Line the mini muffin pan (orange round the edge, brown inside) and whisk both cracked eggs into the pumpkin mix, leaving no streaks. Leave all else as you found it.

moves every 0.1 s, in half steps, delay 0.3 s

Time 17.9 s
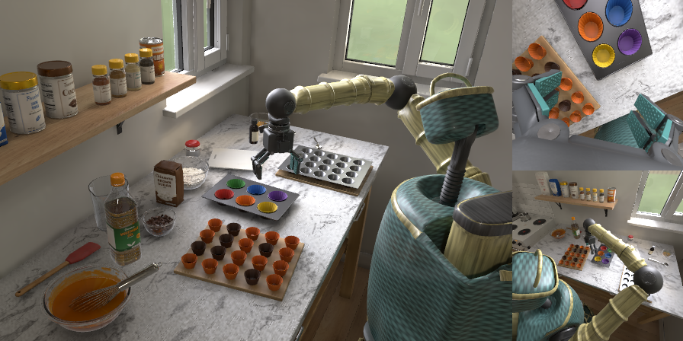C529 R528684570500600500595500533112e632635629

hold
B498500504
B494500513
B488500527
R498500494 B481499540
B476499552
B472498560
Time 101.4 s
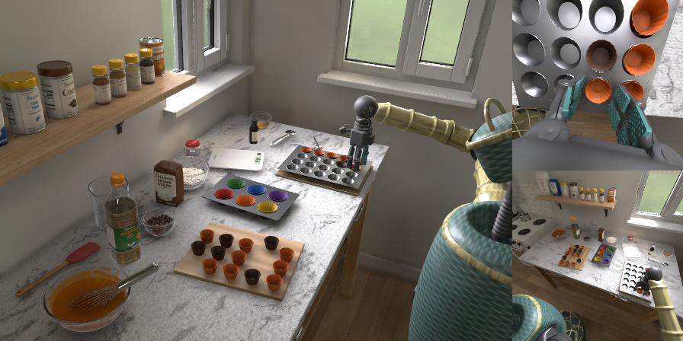C529 R613717657500600500560500580052e728691643

R408488409499506498500
R408494403500504500500
R412498401500504500500e413480516
R417500399498504501500e407482512
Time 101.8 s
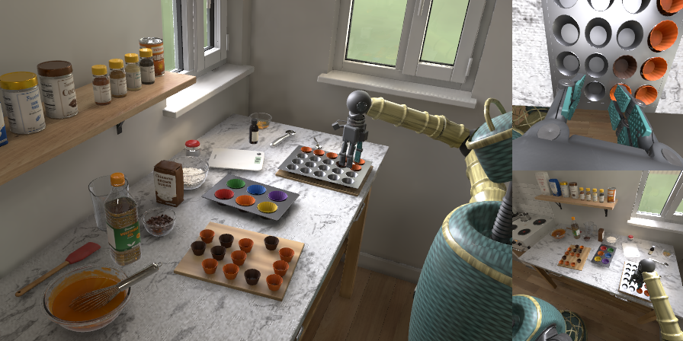C529 R601710645500600500562500578052e718688646

R420500395498504501500e407478507
R423498392498506501500e406478504
R426496390498506501500e402478499
R428498389501506502500e397478494
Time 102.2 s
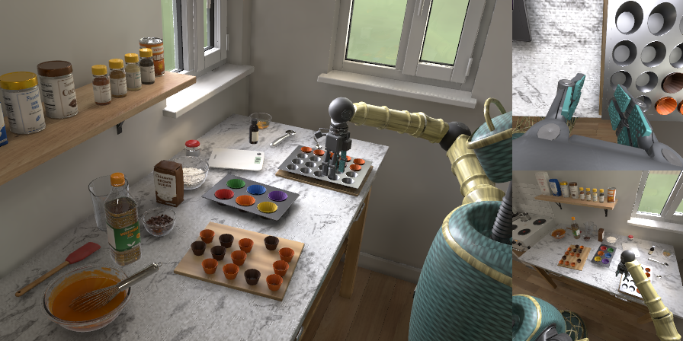C529 R582710623501600500565499576052e698683649

R430498389501506502500
R431498386498506501500
R433498385498506501500
R435498384498504501500e393480474
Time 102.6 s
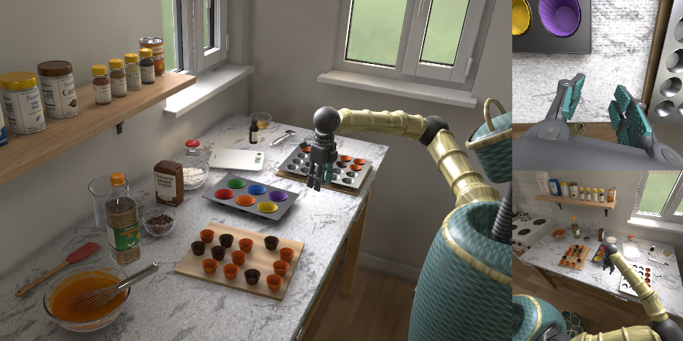C529 R567709599500600501568499573052e676678648

R437496384498504501500e390480467
R436498386498506501500e391476460
R435498384498506501500e391476454
R435496384498504501500e392478446
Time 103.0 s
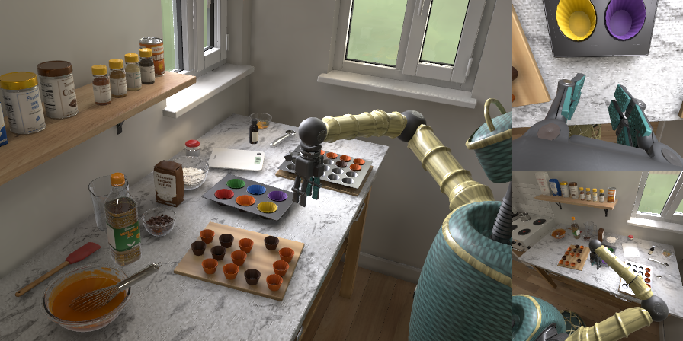C529 R552709574501600500571499570052e652671643

R436496386499504503500e393480439
R436498386499506503500e398480435
R436498386499506503500e399480428
R436498386500506500500e401482421
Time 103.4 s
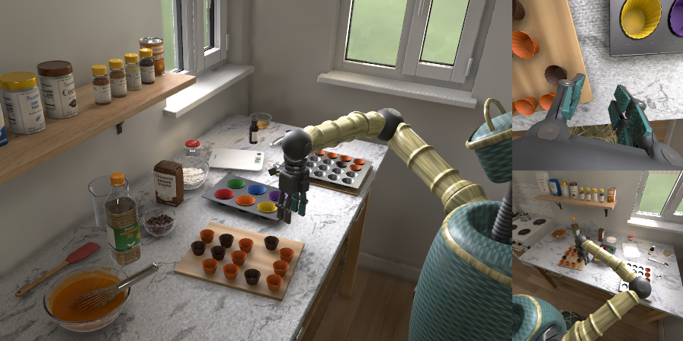C529 R539708549501600500574499567052e628666633

R436498386500506500500e405484417
R435498384499506503500
R437500385499506503500
R442504392
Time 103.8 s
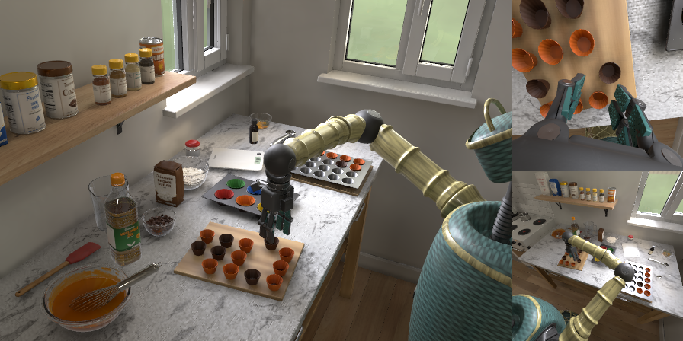C529 R525708524501600500577499564052e606662616

R461526425
R482546462
R493538490
R497518499
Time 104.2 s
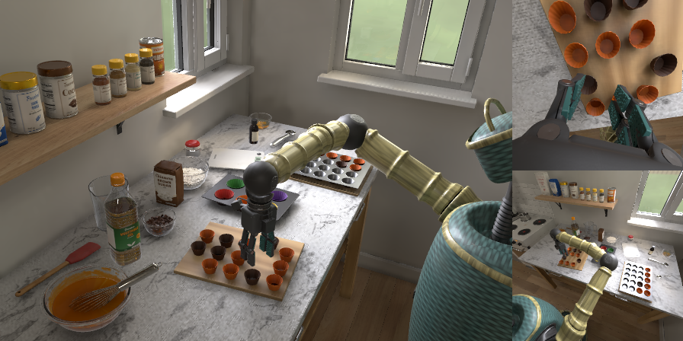C529 R513709499501600500579499561052e587658596

R500506500
R501504502
hold
R500500500
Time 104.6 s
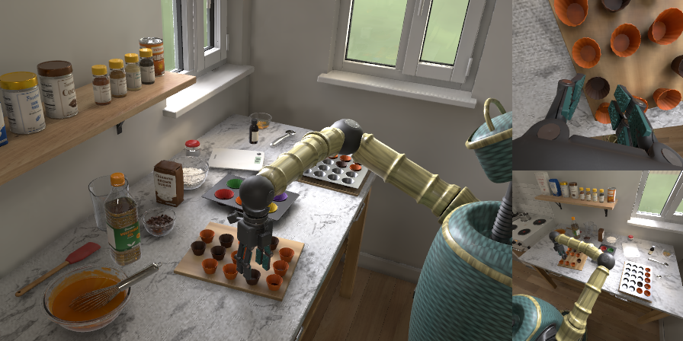C529 R511716496500600500579500561052e584661593

hold
hold
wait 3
R501500502
hold
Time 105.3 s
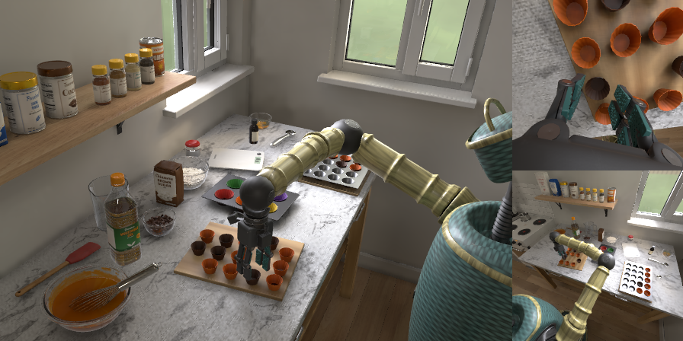C529 R511716497500600500579500561052e584662593

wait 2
R499516498500502500500
R499530498
R499526498
R502512499500500500485
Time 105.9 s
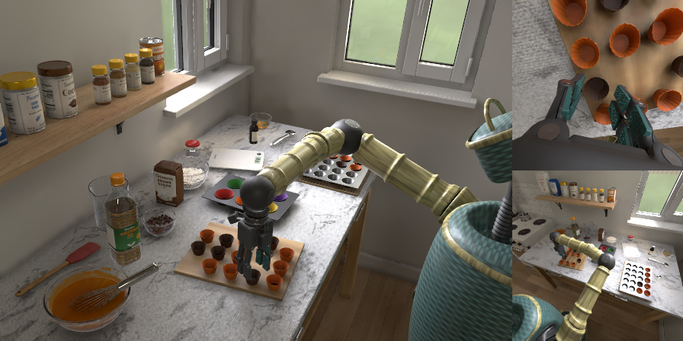C529 R511716497500600500579500561052e584662593

R502504499
hold
hold
R500502500500500500493
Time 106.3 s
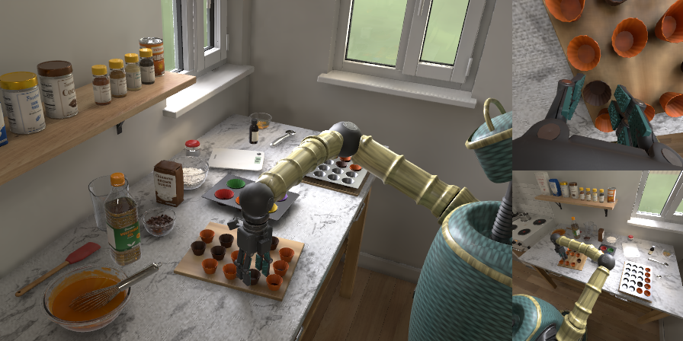C529 R511721497500600500580500561052e583664593

hold
R500498500
R500476500500500500490e501494497
R502450506e507484501
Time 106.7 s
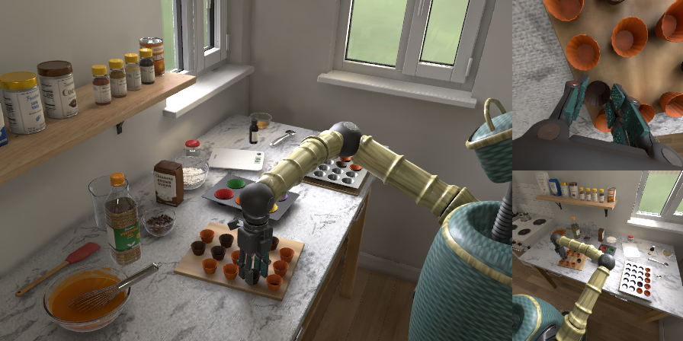C529 R511721497500600500580500561038e583664594

R515440535500502500505
R526448571
R537470602500504500500
R542490617500504500496
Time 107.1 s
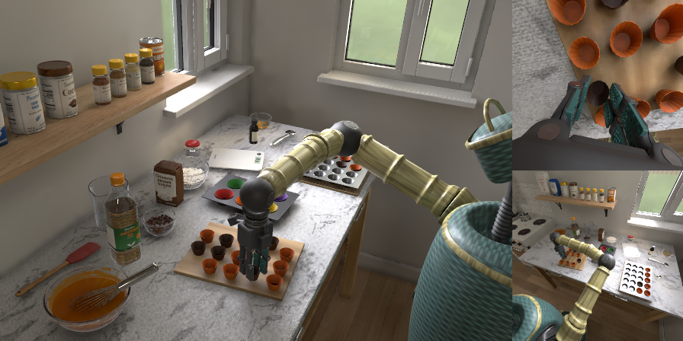C529 R512716497500600500580500561033e584662594

R544500623499504498500
R545500624499504498500e585518581
R545500624502504499500e587522576
R547500624502504499500
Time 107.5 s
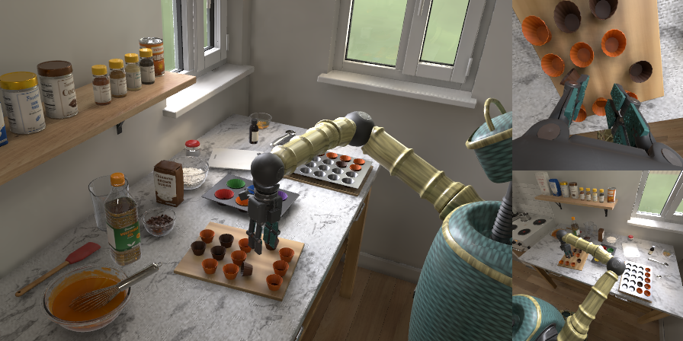C529 R518709514500600500581501559040e598660608

R547500624502504499500
R545500624502504499500
R545500624501504497500
R545500624501504497500e592524547
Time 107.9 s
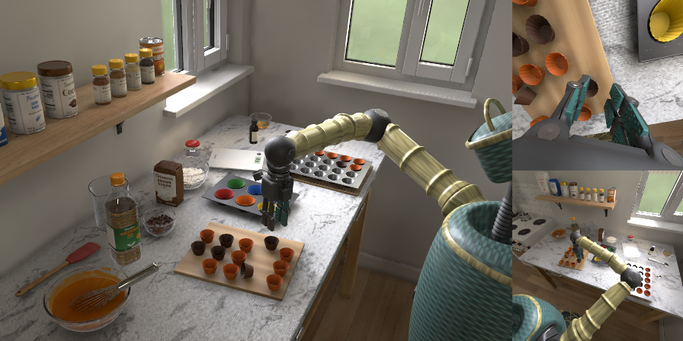C529 R528709544500600499583501556037e617664626

R544500623500504500500e590526542
R544500623500504500500e589522535
R544498623502504499500e586516528
R544500623502504499500e582518523
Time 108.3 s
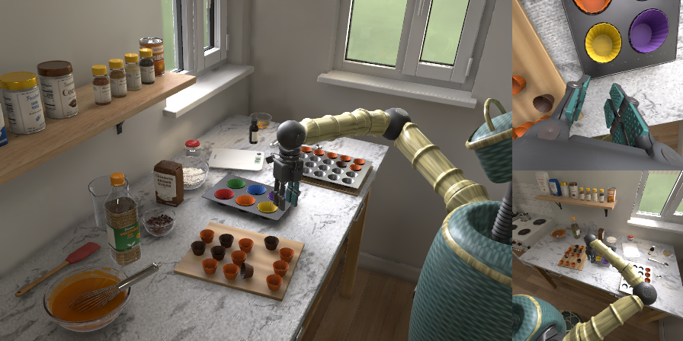C529 R538709572500600499584500554037e638668638

R544500623502504499500e579520521
R545500624502504499500e573520517
R544500623502504499500
R544500623502504499500
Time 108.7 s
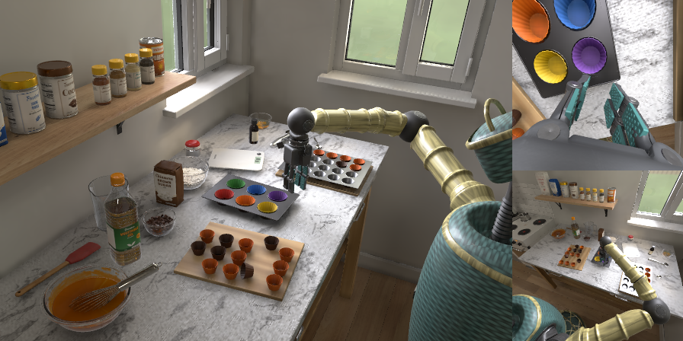C529 R547709596500600499586501551037e658673645

R544498623502504499500
R544498623502504499500
R544498623502504499500e545516504
R544498623502504499500e543518503
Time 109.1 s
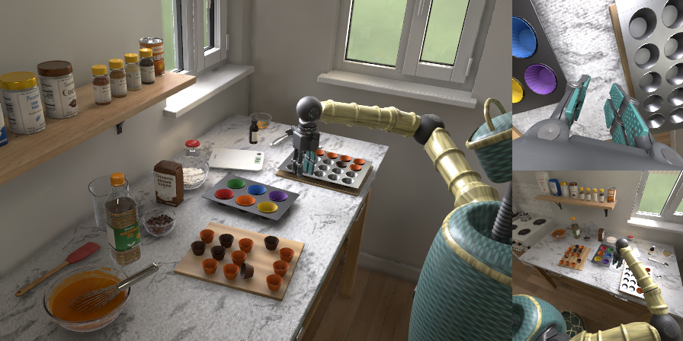C529 R557709627500600499587500549037e673676648

R543500621502504499500
R541502615503504501500
R530512589503504501500
R520520561
